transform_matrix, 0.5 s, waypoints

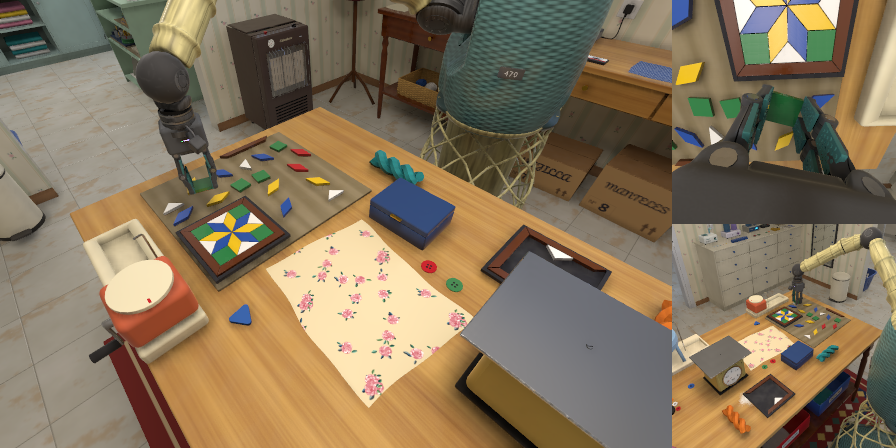R 749 -602 106, 0 -1 -100, 74 -68 1, 38. Base. Camera 1185 -67 577, -64 -29 -71, -40 92 -1
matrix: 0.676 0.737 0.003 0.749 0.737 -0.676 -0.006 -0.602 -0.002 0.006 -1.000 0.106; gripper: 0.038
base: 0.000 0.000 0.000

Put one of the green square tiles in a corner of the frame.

matrix: 0.601 0.799 -0.001 0.721 0.799 -0.601 0.003 -0.398 0.002 -0.003 -1.000 0.107; gripper: 0.033
